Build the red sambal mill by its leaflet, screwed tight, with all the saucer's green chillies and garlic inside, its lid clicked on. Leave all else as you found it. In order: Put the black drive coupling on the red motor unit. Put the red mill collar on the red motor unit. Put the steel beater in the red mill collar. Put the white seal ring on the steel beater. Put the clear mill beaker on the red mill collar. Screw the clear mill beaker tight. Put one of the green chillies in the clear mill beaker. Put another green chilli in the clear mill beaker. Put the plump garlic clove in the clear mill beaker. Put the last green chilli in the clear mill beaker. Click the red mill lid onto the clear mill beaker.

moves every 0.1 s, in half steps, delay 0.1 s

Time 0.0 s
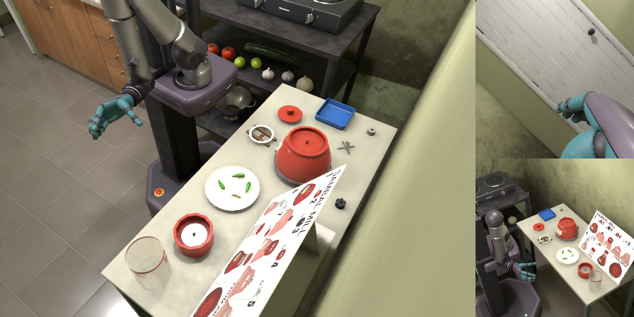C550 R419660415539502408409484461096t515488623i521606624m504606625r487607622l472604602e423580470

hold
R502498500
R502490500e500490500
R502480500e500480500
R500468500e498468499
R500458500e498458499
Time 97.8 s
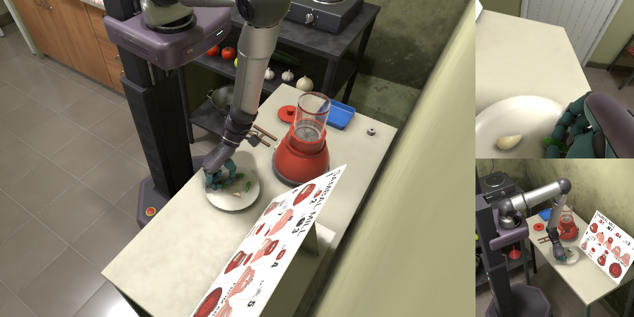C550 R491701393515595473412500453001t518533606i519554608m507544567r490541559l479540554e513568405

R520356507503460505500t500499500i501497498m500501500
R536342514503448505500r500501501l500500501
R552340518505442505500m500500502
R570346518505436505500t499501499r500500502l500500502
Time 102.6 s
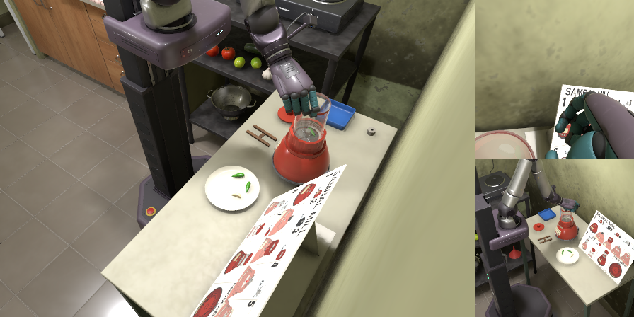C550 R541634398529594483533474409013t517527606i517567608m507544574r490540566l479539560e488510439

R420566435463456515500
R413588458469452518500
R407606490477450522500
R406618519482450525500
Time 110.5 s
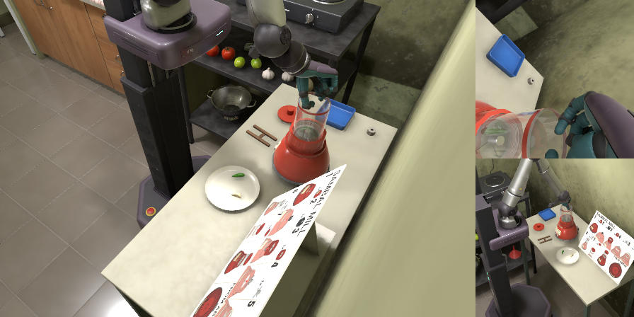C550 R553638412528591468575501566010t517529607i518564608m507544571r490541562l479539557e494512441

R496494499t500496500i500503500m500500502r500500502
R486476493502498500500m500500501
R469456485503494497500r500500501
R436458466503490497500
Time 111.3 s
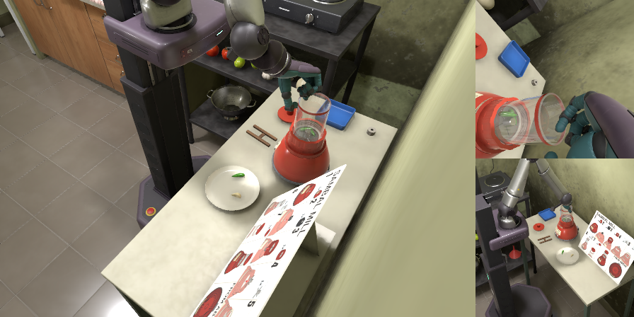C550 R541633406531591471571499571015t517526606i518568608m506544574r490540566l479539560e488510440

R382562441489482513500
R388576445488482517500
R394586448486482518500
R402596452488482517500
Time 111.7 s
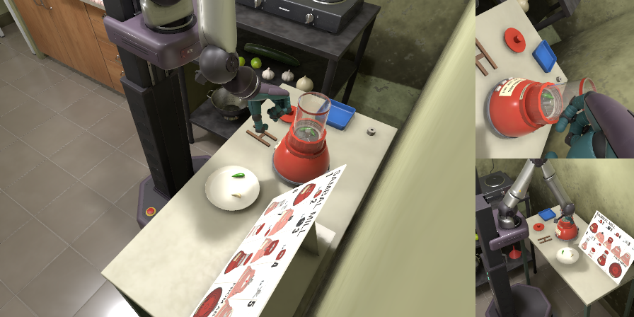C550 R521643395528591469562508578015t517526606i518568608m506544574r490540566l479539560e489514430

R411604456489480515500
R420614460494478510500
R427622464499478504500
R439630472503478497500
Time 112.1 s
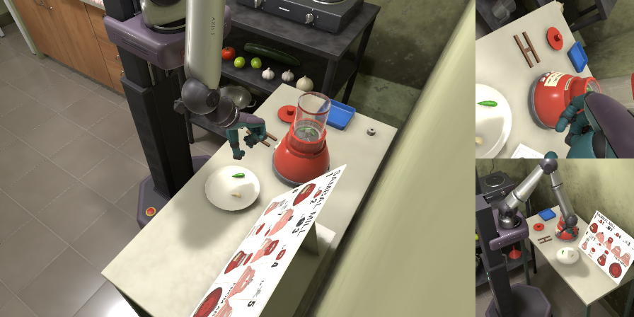C550 R507660388525591467553516584015t517526606i518568608m506544574r490540566l479539560e492525417

R451636477508478492500
R463634484511478487500
R475624490513480485500
R484588496509486487500
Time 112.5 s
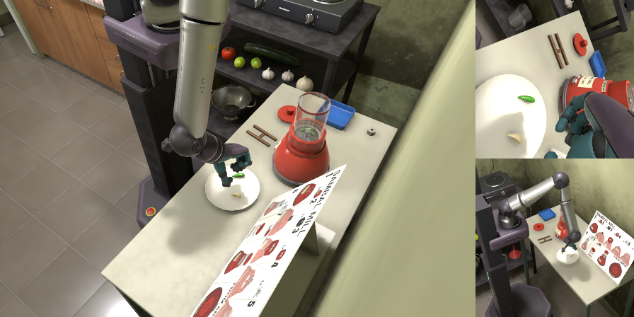C550 R500680384532591475543510590015t517526606i518568608m506544574r490540566l479539560e491544400

hold
hold
hold
hold
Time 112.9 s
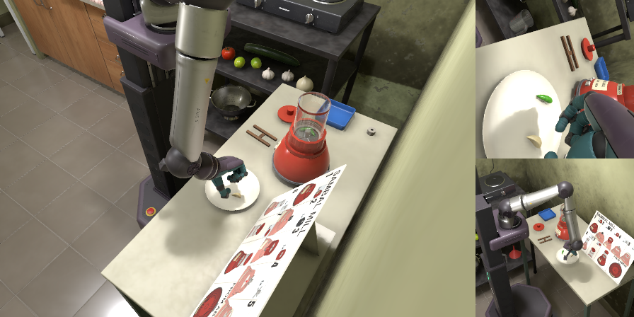C550 R499689384537591479539505592015t517526606i518568608m506544574r490540566l479539560e489557393

hold
R509526504t500502499i500498499
R520550507t500504499i500496499m500500497r500500498l500500498
R524564504t500502500i500499500m500499500r500501500l501500500e502556483
R522558499500502498500t500500501m500500501r500500501e498550484
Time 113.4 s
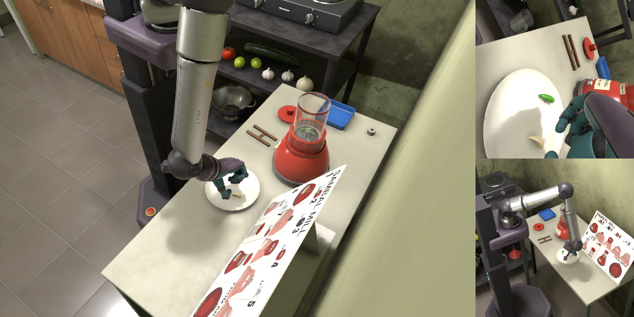C550 R500692384537591479539505592013t517527606i518566607m506544573r490540566l479539559e489559392

R516542496l500500501
R512528497t500499500
R508516498500500500500
hold
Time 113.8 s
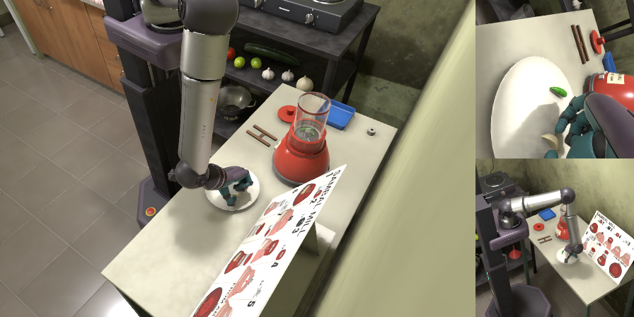C550 R503700384537590479539505592012t517528607i518566607m506544574r490540566l479539560e489566390

hold
hold
R498504500503498497500t500505500i500496501
R498506500509498496500
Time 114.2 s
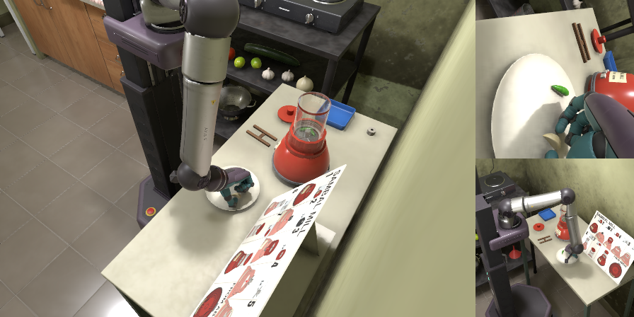C550 R504701384537591480539505592012t517527606i518566607m506544574r490540566l478539560e489567390

hold
Rt500502500i500496501
Ri500496501
Rt500501500
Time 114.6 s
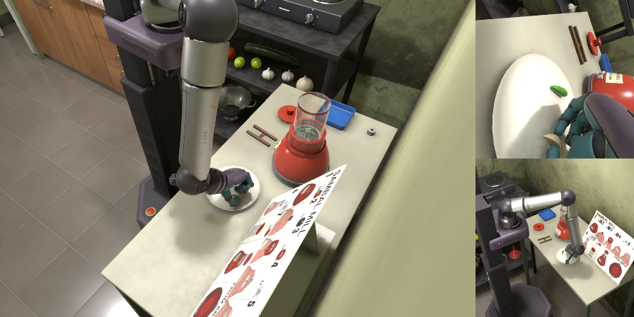C550 R504701384539591484538500592005t517533606i518562607m506544574r490540566l478539560e489569390

Rt500502500i500496501
Rt500503500i500496501
R498500499
R498474500t501500500i500500501r500500499
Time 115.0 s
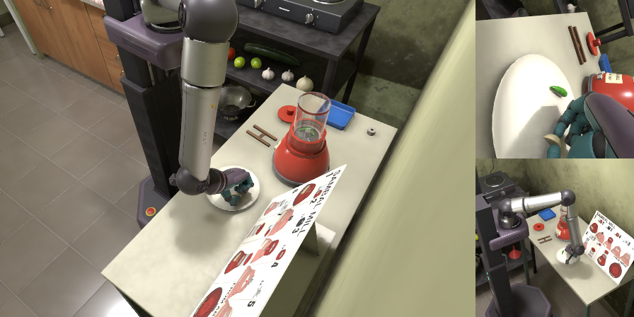C550 R504701384539591484538500592002t517534606i518559607m506544574r490540566l478539560e489569389

R500442500t501502498i500499499m500500498r500500498l501500498
R505404505500502500500m500500497r500500497
R513376511500504500500t500502500i500498499m500500497r500500497l501500497
R523364517m500500497r500500497
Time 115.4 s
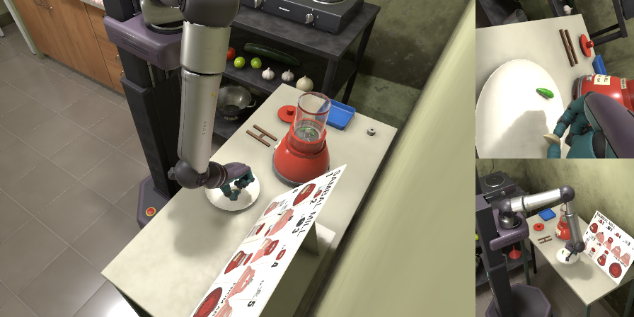C550 R504692384539591483539500592001t518535605i518558607m506544572r490540564l479539558e489563391

R532362523500504500500m500500497l500500498
R542364529500504500500i500498499m500500497r500501498l500501498
R549368533500504500500t500502499i500497499
R559372537502504500500m500500498r500501498
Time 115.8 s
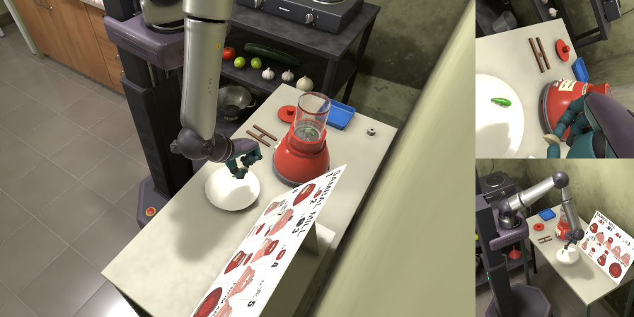C550 R509671387538591482541501591001t517535606i518558607m506544569r490540561l479540555e491544401

R566378541502504500500t501503499i501497499l500500499
R574384548502506500500t501504498i501496498m500501498r499501498l500501498e496406594
R578390551t500502499i500497499
R586396555500506500500i500498499l501500500
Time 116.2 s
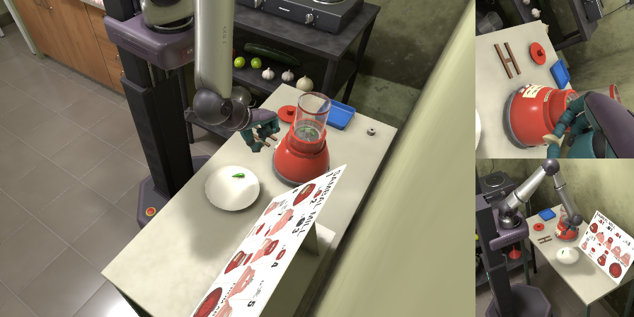C550 R520652393538591482544500590001t518535606i519557607m506544566r490541559l479541554e493528415

R591402558m500499501r500500501l500499501
R598410562500504498500
R603420565500504498500
R608436568501504498500
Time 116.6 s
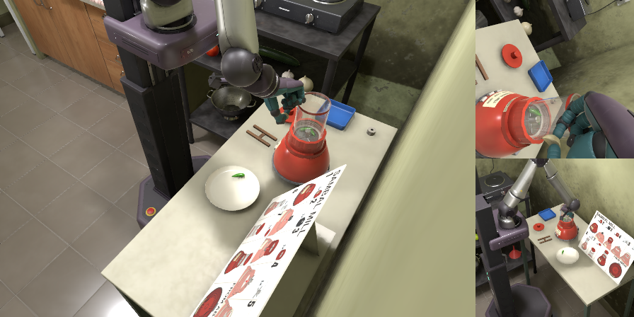C550 R534637402537591480546501589000t517535606i518557608m506544567r490541560l478540554e492516430

R607458566
R585504553502504500500
R556546536
R527554518
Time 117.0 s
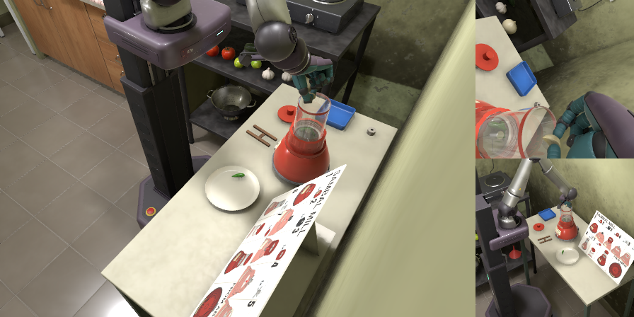C550 R550632411537591480547500588000t517535606i518557608m506543567r490541560l478540554e493512439

hold
hold
hold
hold
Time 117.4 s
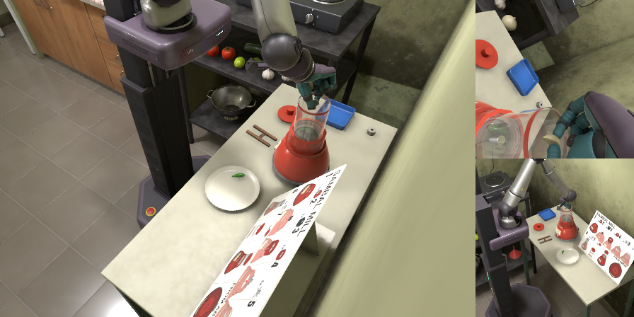C550 R552638413537591480548500588000t517535606i518557608m506543567r490541560l478540554e497516436

hold
R498498500t500501500m500500501
Ri500499500
Rt500499500i500501500m500500499
Rt500497500i500503500m500500499
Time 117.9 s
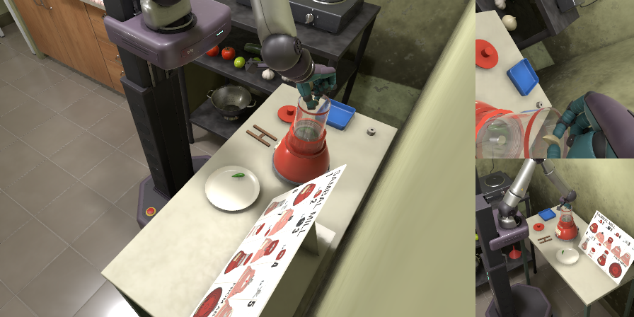C550 R553638413537591480548500588001t517535606i518557608m506543568r490541560l478540554e497516436

Rt500495500i499505500
hold
Ri499504500m500500503r500500502l500500502
Rm500500505
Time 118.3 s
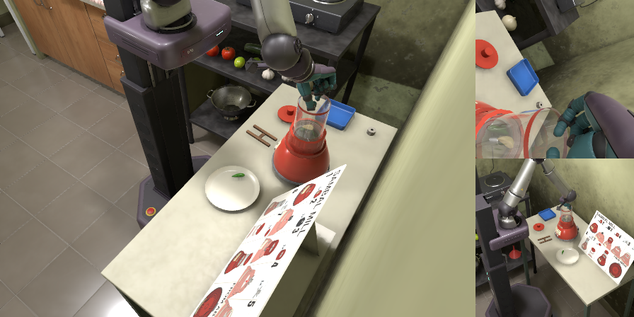C550 R552638413537591480548500588007t517531606i518562608m506543567r490541560l478540554e497516436

Rm500500506
R496494499t501497500i500503500r500500502l500500502
R484474496r500500502
R467456492498502500500t500498500m500500502r500500502
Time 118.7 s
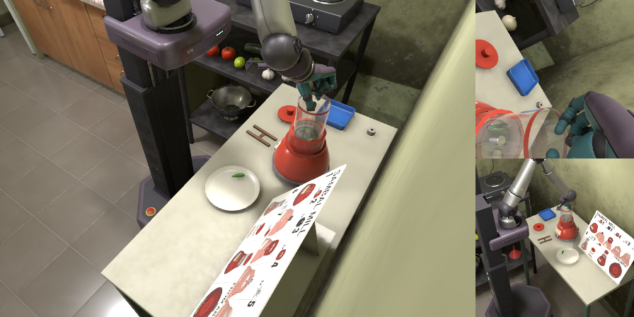C550 R552638413537591480548500588010t517529606i518565608m506543573r490541562l478540556e497516436

R434458481498506500500r500500502l501500501
R400476471496510501500l501500501
R377506462495514503500r500500502
R368528459493516506500r500499501
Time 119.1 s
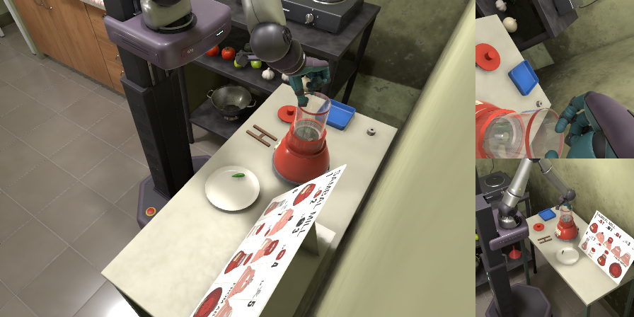C550 R545633410536591478550501587013t517527606i518567608m506543574r490541565l478540558e492512439

R371548460492516508500l500499501
R375562463492516510500
R380576464492516510500
R385586467494516510500
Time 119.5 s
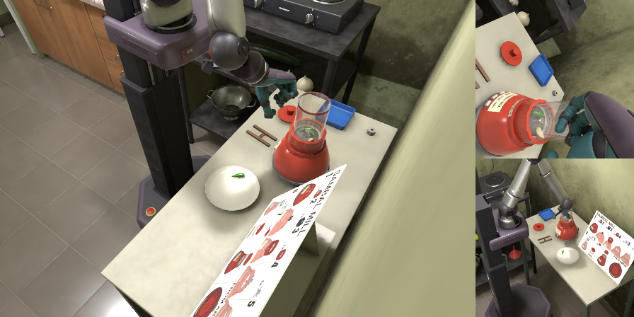C550 R525638404531591472557506582013t517527606i518567608m506543574r490540566l478539559e488512435

R393596469497516505500
R402604471499516502500
R411614475503514497500
R422622476506512492500
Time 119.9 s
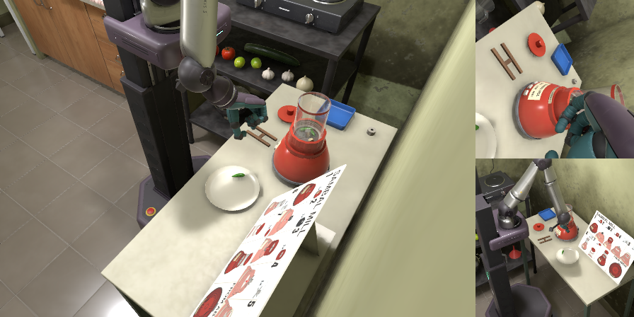C550 R508653398525591468564509577013t517527606i518567608m506543574r490540566l478539559e488520421

R434630481511510487500
R447636484514508482500
R460634489516506480500
R474624494516504480500
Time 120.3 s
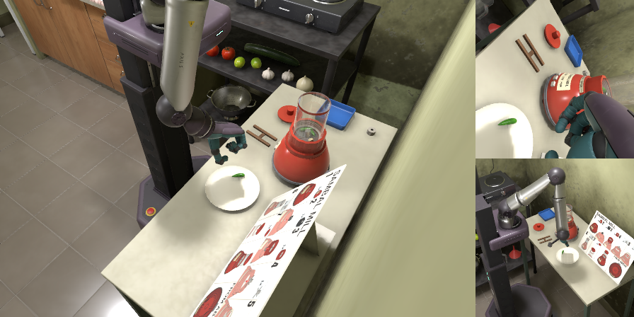C550 R497672395528591471568502573013t517527606i518567608m506543574r490540566l478539559e485539401

R485588498513504485500
R492550500508502490500
hold
hold
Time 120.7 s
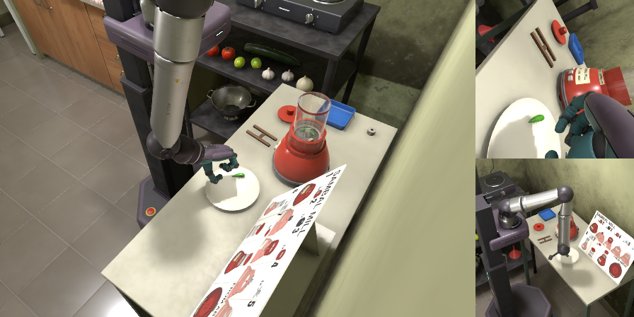C550 R494688394536590477569491572013t517527606i518567608m506543574r490540566l478539559e480558389

R499500502
hold
R501496504497498503500i500499500
R506488509484488518500t500503499i500497499m500500499r500500499l501500499
R514482515472476536500t500501500i500499500m500501500r500500501l501500500
